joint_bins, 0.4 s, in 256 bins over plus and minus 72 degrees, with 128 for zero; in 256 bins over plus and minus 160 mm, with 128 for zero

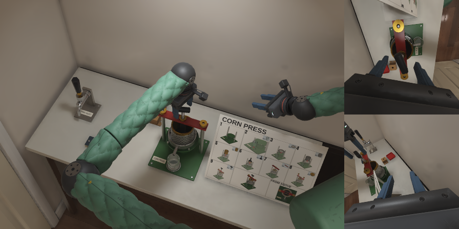R joints 101 51 -128 123 10 -34 -89, 753 -142 1137, 69 45 -56, 54 -84 -1, 44. L joints 67 38 -72 98 72 -94 92, 806 149 1106, 0 -1 -100, -59 81 -1, 69. Torso joints 902. Base. Camera -145 404 2482, 56 -12 -82, -23 -97 -1

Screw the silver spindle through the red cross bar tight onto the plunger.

128 128 128 128 128 128 128 102 132 129 122 128 131 131 71 46 127 128 128 128
